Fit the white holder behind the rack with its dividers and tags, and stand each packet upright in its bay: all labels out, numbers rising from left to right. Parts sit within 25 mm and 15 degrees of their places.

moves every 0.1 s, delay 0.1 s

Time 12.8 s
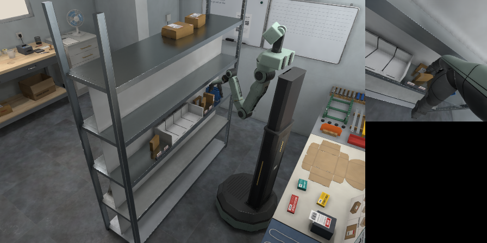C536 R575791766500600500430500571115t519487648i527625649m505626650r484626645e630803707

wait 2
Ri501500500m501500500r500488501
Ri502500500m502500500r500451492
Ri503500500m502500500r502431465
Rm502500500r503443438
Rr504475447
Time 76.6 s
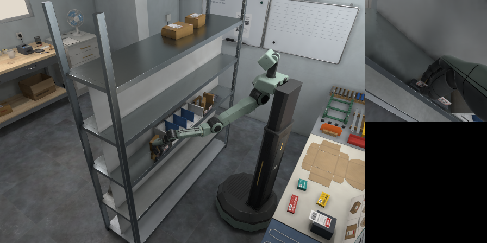C536 R456851633503600506417500556008t519543649i531571650m508570650r487548580e561794649

Rt500505500i500496500m500495500
Rt500501499i500496500m500500499
Rt500503499i500499500m500498499
Rt500507498m499496499r500500499
Rt501511497i499498499m499494498r500500497
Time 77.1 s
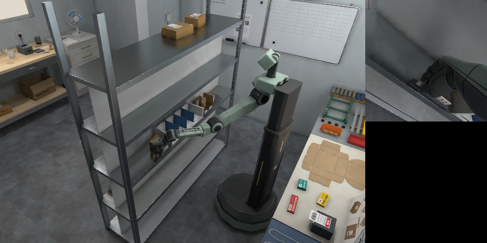C536 R456851633503600505417500556002t519546649i531567650m509567650r487548580e561794649

Rt501513496i499496498m499494497r500500496
Ri499495498r500500496
Rm500494497r500500497
Rr500500497
Rr500500497
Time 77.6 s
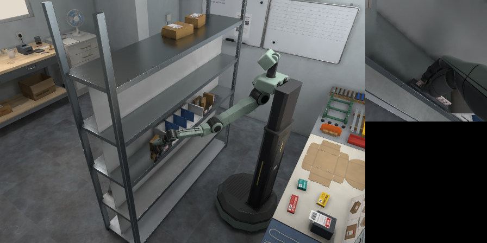C536 R456851633503600506417500555000t519548649i531567650m508566650r487548575e561794649

Rr500501497
R500498500r500501497
R502489499
R505478497r500501498
R512473493
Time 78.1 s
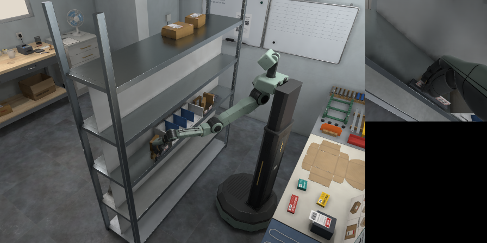C536 R456849633503600506417500556000t519548649i531567650m509566650r487549570e562794649

R518472491501500500500r500501498
R523476498
R526478507502501499500r500501499
R527482517
R528485527502501499500
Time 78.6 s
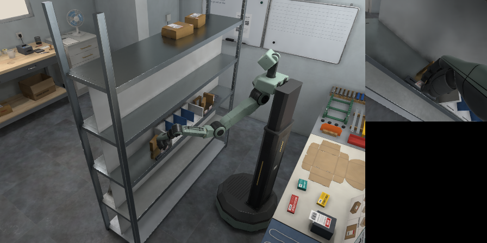C536 R466835632503600507417498556000t519548649i531567650m509566650r487551567e567803648

R529489534
R530491540502500498500
R531493547503500498500
R532495553
R532496554502501498500
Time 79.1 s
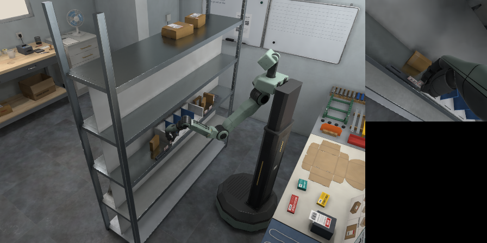C536 R482828652503599510417497556000t519548649i531567650m509566650r487551567e576819658

R531498555502501499500
R530499555502500499500
R531500554503500499500
R532501554504500500500
R533502553504500500500
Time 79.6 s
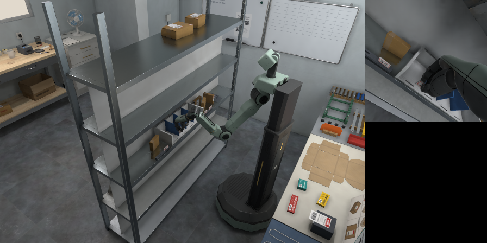C536 R500827681503599513417495556000t519548649i531567650m509566650r487551567e586831672

R535501552505499500500
R536501551505500501500
R537501551505500501500
R536499551505500499500
R535498551504500498500
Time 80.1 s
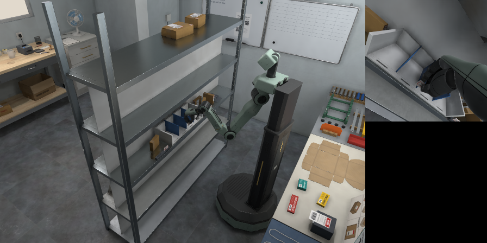C536 R519828710500598520417489555000t519548649i531567650m509566650r487551567e600841685

R533498552503501498500
R531499554502501496500
R526504554500501494500
R520513552499502493500
R511525544498502493500
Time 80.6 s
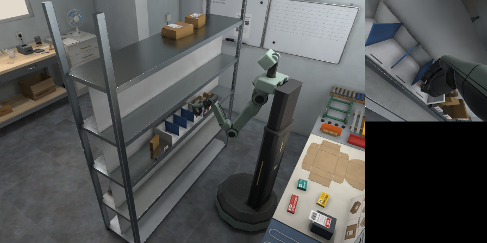C536 R537828739506597523417492554000t519548649i531567650m509566650r487551567e608843697

R502536534498502493500
R497536521499502494500
R495529510499501496500
R495517504
hold
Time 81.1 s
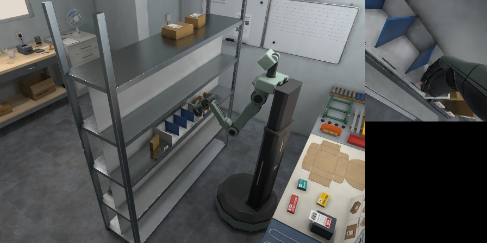C536 R539844755518597519418504557000t519548649i531567650m509566650r487551567e612844702

hold
R500500499
hold
hold
R499500499500498499500
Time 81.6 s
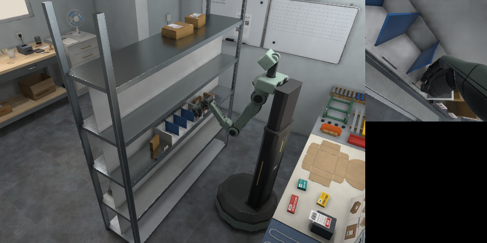C536 R538845755518597519418504557000t519548649i531567650m509566650r487551567e613844702

R499501499499495498500
R499501500498495498500
R499501500499496499500
R500503500
R500505500500499500500
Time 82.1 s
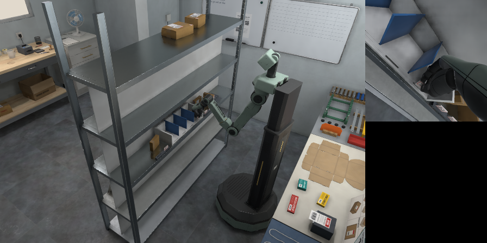C536 R538846755519596519414507551000t519548649i531567650m509566650r487551567e612844703

R500504500
R500503501
R499502501
R498501501
R497501502
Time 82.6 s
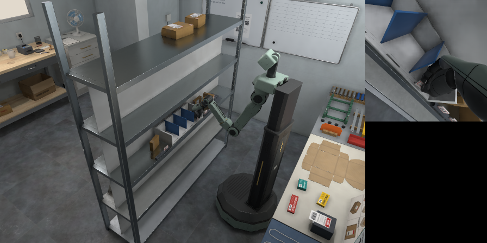C536 R538848755519596519414507551000t519548649i531567650m509566650r487551567e613844702

R497501502
R497501502
hold
R500500499501500502500
R502501497502500503500
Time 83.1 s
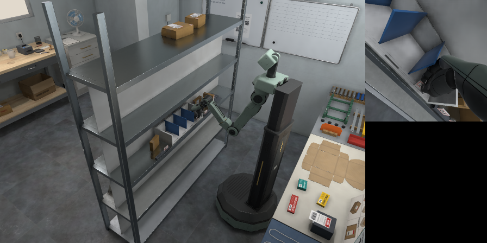C536 R536848756519596519414507551000t519548649i531567650m509566650r487551567e612844703

R504501495502500504500
R504502495501500505500t502511497m499493497
R502501497498500505500
R501501499495500504500
R501502501493500505500
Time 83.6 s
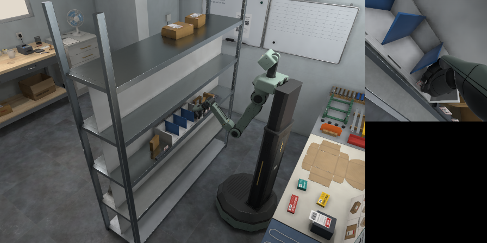C536 R538849754512597520414500551000t519548649i531567650m508566650r487551567e618846700

R501502502491500506500
R502502503492500505500
R502502503494500504500
R501503502496500503500
R501504502
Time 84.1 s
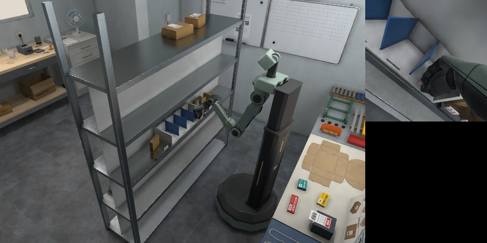C536 R538850755503600507414499551000t519548649i531567650m508565650r487551567e620847702

hold
hold
Rt502509497i499496499m499496498
Rt501504499i500498499m500498499
Rt500499500i500501500m501500500
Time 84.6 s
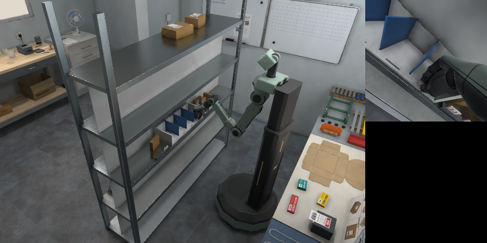C536 R538851756501600505414499551000t519548649i531567650m508566650r487551567e621847702

Rm500501500
Rt500499500i500501500
Ri500501500m500501500
Rt500498500i500503500m500503500
Rt500493499i500506500m500506500r500499503
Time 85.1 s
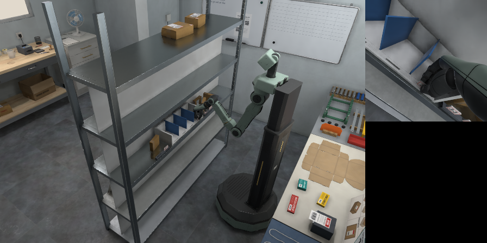C536 R538851756502600505414499551004t519545650i531569650m508567650r487551567e621847702

Rt500492499i500508500m500507499r500499506
Ri500505500r500499506
Rt500498500i500501500m500502500r500499507
Ri500498500r500499506
Rr500499505
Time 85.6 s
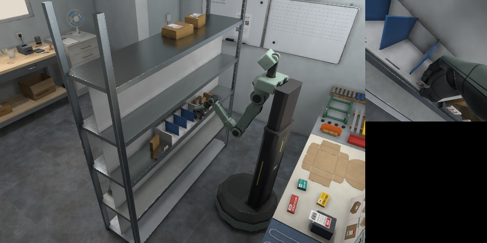C536 R538851756502600505414499551018t519538649i531576650m508575650r487549576e621847702

hold
hold
R500494500
R501486499
R504479497
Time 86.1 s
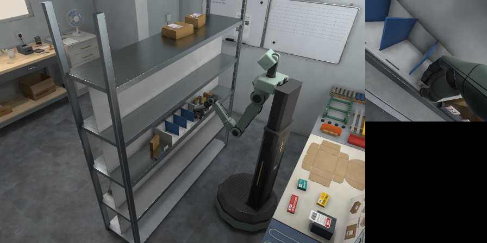C536 R538849755502600505414499551017t519538649i531574650m508575650r487549580e620847703

R508476494
R511477492
R512481492
R508488495
hold
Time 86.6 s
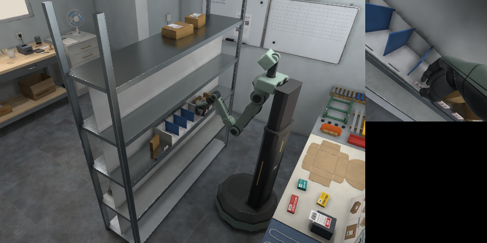C536 R543838752501600506414498551017t519538649i531574650m508575650r487549580e617845705

hold
hold
R511498504501499500500
R523495507503498502500
R536492507504498503500
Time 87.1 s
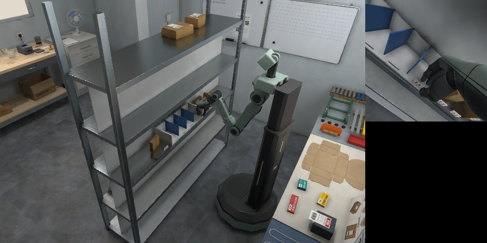C536 R547837753501600507413497550017t519538649i531574650m508575650r487549580e618845705

R544490507503499503500
R541490520502501502500
R533492536500503500500
R526495549499504499500
R522497556500504499500
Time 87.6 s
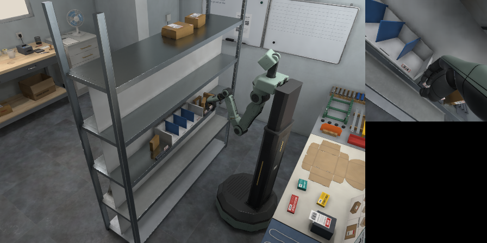C536 R567832765497599511414492551017t519538649i531574650m508575650r487549580e627847707

R519500558500503500500
R516503558500502500500
R514507557501502500500
R511511553501502500500
R505513539
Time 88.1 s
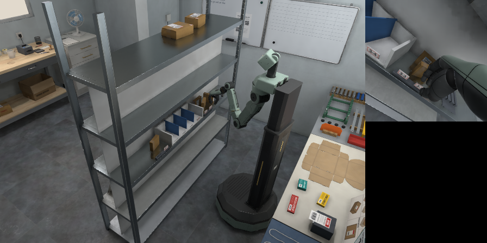C536 R576834797497599510417492555017t519538649i531574650m508575650r487549580e629842724

R500511523
R499507510
hold
hold
hold
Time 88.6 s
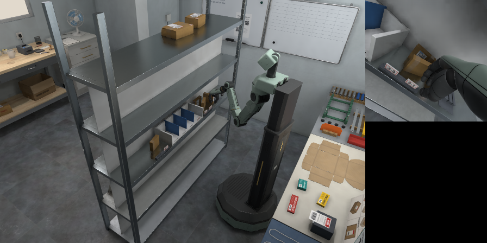C536 R577838806497599510417492555017t519538649i531574650m508575650r487549580e630840728

R493504497499501498500
R487508494497501497500
R486511493497501496500
R487514494498501496500
R491517497
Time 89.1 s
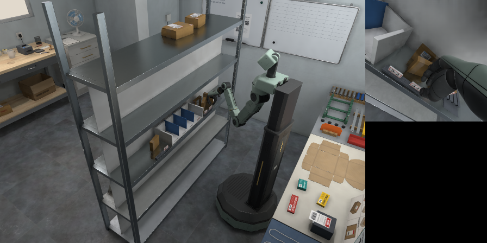C536 R572841804502600507418498557017t519538649i531574650m508575650r487549580e627840728

R495518499499500499500
R498518500
R499516500
R499509500
hold
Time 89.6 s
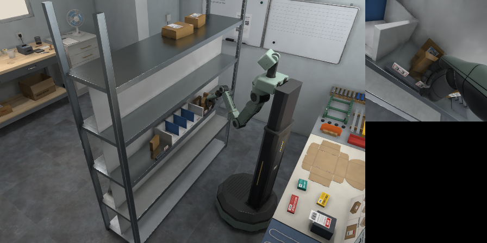C536 R570851803504600505418500557017t519538649i531574650m508575650r487549580e627842724

hold
Rt500502500i500499500m500498500
Rt500505500i500496500m500495500
Rt500505500m500495500
Rt500505500i500496500m500495500
Rt500505500i500496500m500495500
Rt500505500i500496500m500495500
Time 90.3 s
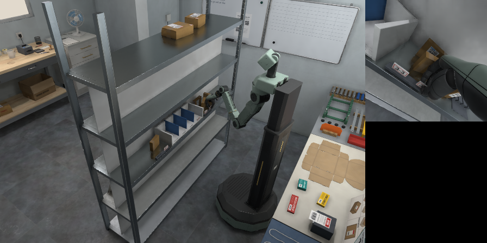C536 R570851803504600506418500557007t519543649i531570650m508569650r487549580e627842724

Rt500505500i500495500m500494500
Rt500500499i500495500m500499499
Rt500503499i499500500m500498499
Rt501508497i499499499m499497498r500500499
Rt501512497i499498499m499495498r500500496
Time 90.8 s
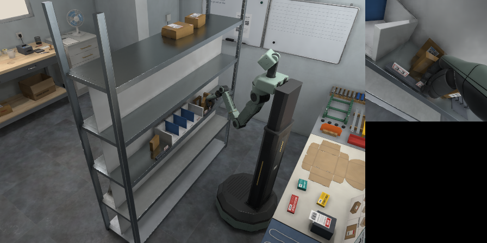C536 R570851803504600506418500557002t519545649i531565650m509565650r487549580e627842724

Rt501513496i499496498m499494497
Rr500500496
Rr500500497
Rt501511497r500500497
Rr500500497
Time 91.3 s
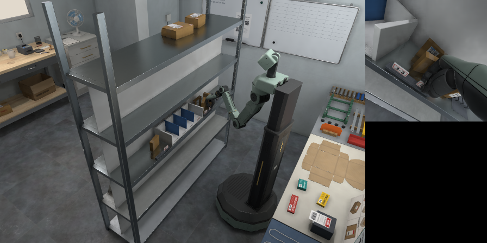C536 R570851803504600506418500557000t519547649i531566650m508565650r487549574e627842724

Rr500501497
hold
R501498500r500501497
R503489498
R505479496
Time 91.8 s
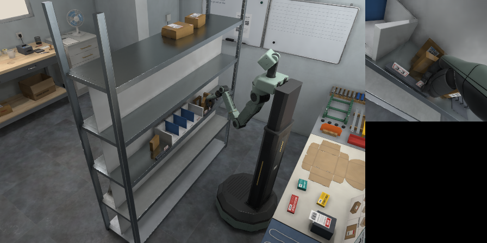C536 R570851803504600506418500557000t519547649i531566650m508566650r487550570e627842724

R511474492r499502499
R515474486
R512478474500501500500
R504484462500501500500
R493491451500501500500
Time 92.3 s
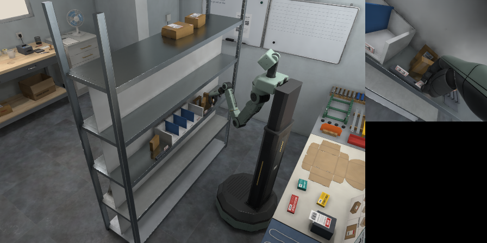C536 R576838796503600506418499557000t519547649i531566650m508565650r486552568e627842725

R483498444500501500500
R477501442501501500500
R473502443
R472502446500500500500
R472501449
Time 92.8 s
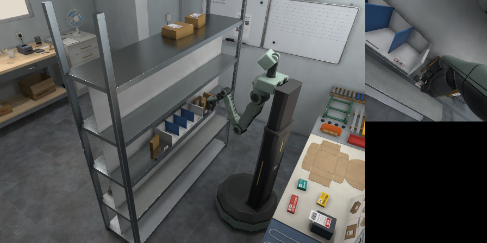C536 R566836767503600509419497559000t519547649i531566650m508565650r486552568e626847708

R472500451500500501500
R472500451500499502500
R472499451500499502500
R470498450499499503500
R469497450498499503500
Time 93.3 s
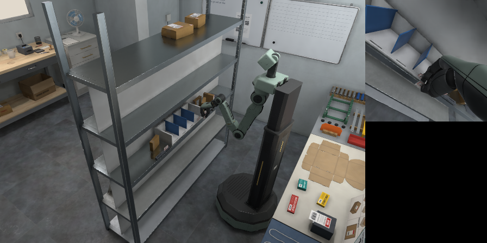C536 R551836739501599510419495559000t519547649i531566650m508565650r486552568e623849696

R469497449498499503500
R467496449499499503500
R465495449499498503500
R463494451
R460494453500499500500
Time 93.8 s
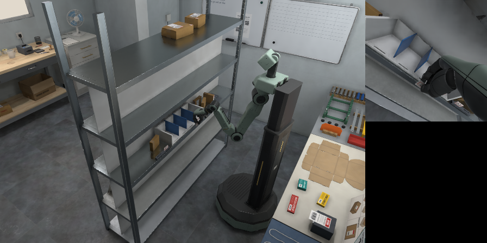C536 R532834711496600509418491557000t519547649i531566650m508565650r486552568e615847687

R456494456501499498500
R453495459502499496500
R453498465502500494500
R455503472503500493500
R457508478503500493500
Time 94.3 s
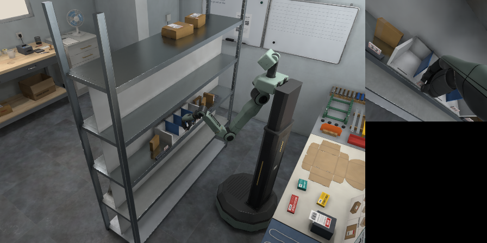C536 R508831687502599512418495557000t519547649i531566650m508565650r486552568e594837676

R462517485503500493500
R466526491504500493500
R474528497503500495500
R484526502502500497500
R493518504
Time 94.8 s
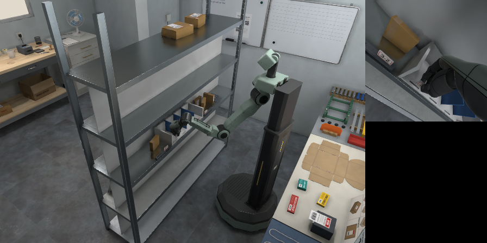C536 R489841679517597519418503557000t519547649i531566650m508565650r486552568e580826670

hold
hold
hold
R500501501
Rt500510496i499495498
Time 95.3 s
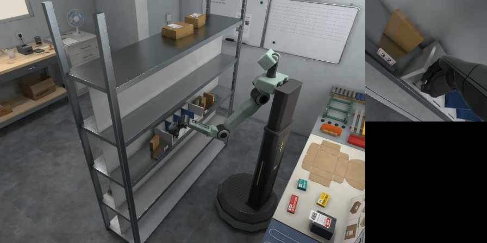C536 R487846680518596520418504557000t519547649i531566650m508565650r486552568e580826670

hold
R500500501
hold
R500500501
hold
hold
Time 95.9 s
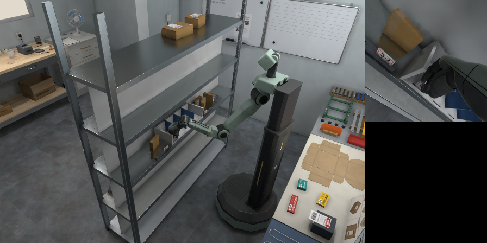C536 R487846681518596520418503557000t519547648i531566649m508565650r486552568e580826671

hold
R500500500500498499500
R500500499499497498500
R500500499499497497500
R500500499500497498500
R499502500500498499500
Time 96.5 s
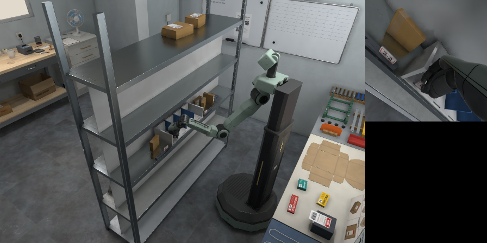C536 R487846680520596520416507554000t519547648i531566649m508565650r486552568e580826671

R500504500
R500504501
R500503500
R499502501
R498501501
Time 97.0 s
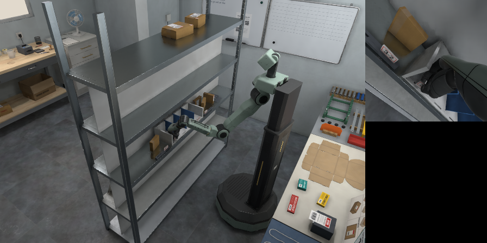C536 R487848680520596520415507553000t519547648i531566649m508565650r486552568e580826671

R497501502
R497501502
hold
R498500501
R500501499501500502500
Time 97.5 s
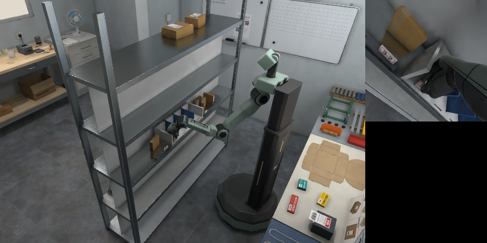C536 R486848681520596520415507553000t519547648i531566649m508565650r486552568e579825672

R502501497502500503500
R503501496502500504500
R504501496501500505500
R503501497498500505500
R501500499496500504500
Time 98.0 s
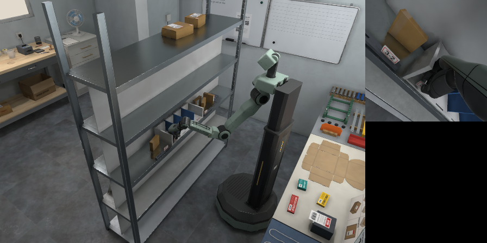C536 R487849679514597522415500553000t519547648i531566649m508565650r486552568e583828671

R501501501494500504500
R502502503491500505500
R502503503491500505500
R502503503493500504500
R502503503496500503500
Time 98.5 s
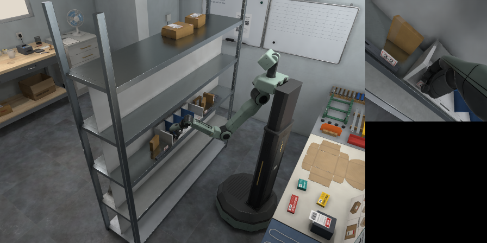C536 R487850680505600509415500553000t518547648i531566649m508565650r486552568e587832674

R502504502
hold
hold
Rt500509497i499496499m500495498
Rt500504499i500498499m500498499
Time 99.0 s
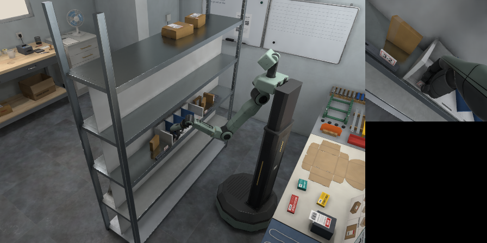C536 R487851681503600506415499553000t519547648i531566649m508565650r486552568e589834676

Rt500499500i500500499m499500500
Ri500501500m500501500
Rm500501500
Rt500499500i500501500m500501500
Rt500498500i500502500m500503500
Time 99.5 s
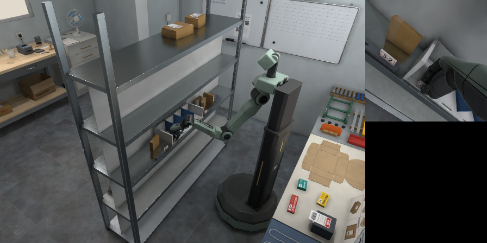C536 R488851681503600506415499553003t519545649i531567650m508567650r486552568e589834676

Rt500493500i500506500m500507500r500499502
Ri500506501m500507500r500498506
R500500500t501496500r500499506
Rr501499507
Rr501499506
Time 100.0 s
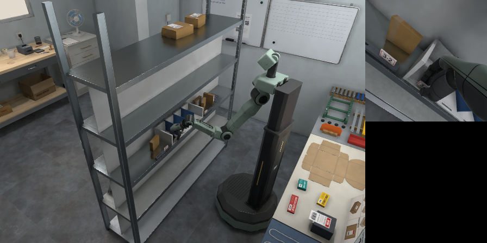C536 R487851681503600506415499553016t519539649i531574650m508574650r486550574e589834676

Rr500498504
Rr500499502
hold
R500494500r500500501
R500486500
R504479498
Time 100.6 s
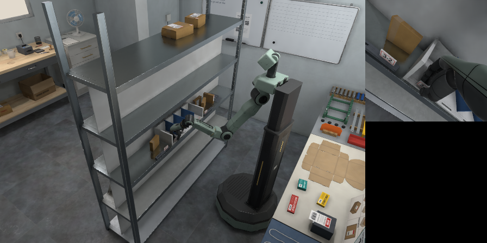C536 R488850681503600506415499553017t519539649i531574650m508574650r487548579e589834676

R509476495
R511477492
R512480491
R508488494
hold
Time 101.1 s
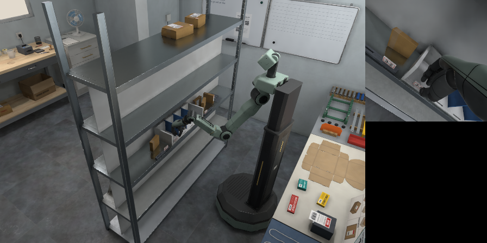C536 R492838678503600506415499553017t519538649i531574650m508574650r486548580e587832674

hold
R505494492
R508487482500501500500
R500479469501502500500
R488475461
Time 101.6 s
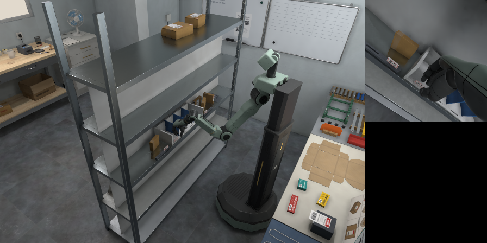C536 R494835673503600506415499553017t519538649i531574650m508574650r486548580e587831671

R476481462500501499500
R468492468500501499500
R467509479499502499500
R470521490
R478525499
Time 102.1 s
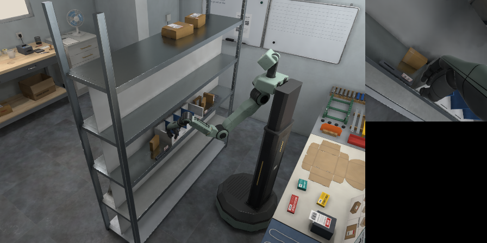C536 R482829655505600507417500556017t519538649i531574650m508574650r486548580e575818660

R487521503
R495512503
R499505502
R500501501
hold
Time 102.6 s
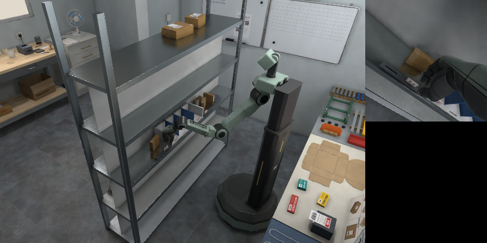C536 R475837655505600506417501556017t519538649i531574650m508574650r486548580e574817661

R499501500
R495504497
R490508493500501501500
R487511492
R487513493499500501500
